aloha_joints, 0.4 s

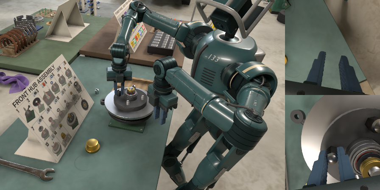R joints 111 38 -116 107 -77 74 162, 440 -156 154, 0 0 -100, -99 16 0, 18. L joints 105 48 -88 120 -75 96 -91, 369 169 244, -1 0 -100, -28 96 0, 25. Torso joints 403. Base. Camera 679 826 845, -28 -77 -57, -95 30 6
[1.827, 0.844, -1.538, 2.097, -1.304, 1.683, -1.584, 0.23, 1.939, 0.658, -2.025, 1.859, -1.346, 1.286, 2.831, 0.16, 0.403, 0.000, 0.000, 0.000]

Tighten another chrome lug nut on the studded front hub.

[1.827, 0.844, -1.538, 2.098, -1.304, 1.682, -1.584, 0.23, 1.937, 0.658, -2.023, 1.852, -1.337, 1.290, 2.823, 0.30, 0.403, 0.000, 0.000, 0.000]
